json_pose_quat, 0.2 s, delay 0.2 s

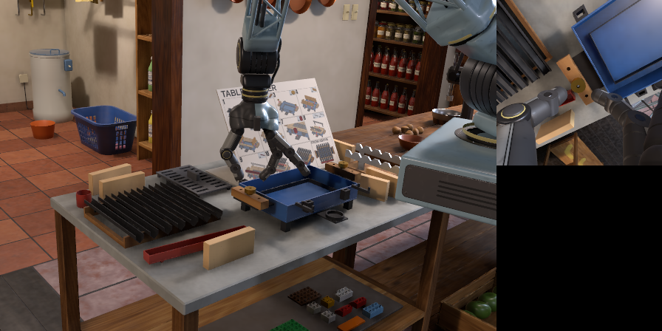R 581 31 141, -1 -2 -100, -77 -63 2, 36, tips 0 -31 176, 30 123 159, 0 29 178, -30 124 157. Base. Camera -73 1109 599, 49 -80 -33, -84 -54 5
{"arm": {"position": [0.581, 0.031, 0.141], "rotation": [0.009, 0.904, -0.428, -0.001], "gripper": 0.036, "thumb": [0.000, -0.031, 0.176], "index": [0.030, 0.123, 0.159], "middle": [0.000, 0.029, 0.178], "ring": [-0.030, 0.124, 0.157]}, "base": [0.000, 0.000, 0.000]}

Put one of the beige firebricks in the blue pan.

{"arm": {"position": [0.580, 0.031, 0.141], "gripper": 0.097, "thumb": [0.000, -0.072, 0.182], "index": [0.030, 0.108, 0.169], "middle": [0.000, 0.069, 0.183], "ring": [-0.030, 0.103, 0.172]}}
